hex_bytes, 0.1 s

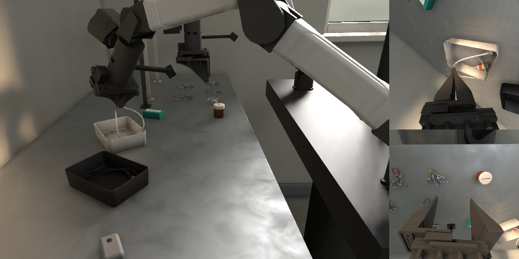R 39 226 983, 2 100 -3, -11 -2 -99, 75. L -192 235 722, -48 82 31, 46 54 -70, 0. Camera 335, -1 39 92, 100 2 0

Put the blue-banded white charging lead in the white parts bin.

80080080080080080000080F7DA8928217FA80EFFF
